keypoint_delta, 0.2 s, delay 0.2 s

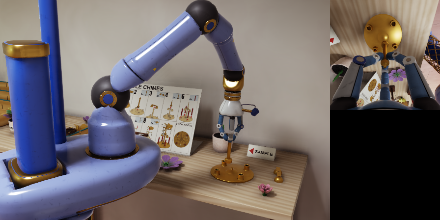R 245 453 1255, -1 100 -1, -91 -1 -42, 8, tips 0 -12 146, 11 6 146, -10 6 146. Base. Camera 598, 0 27 96, 100 -1 0

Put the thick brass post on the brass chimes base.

R512511497496501496510501503t500511494i488491492m512493493
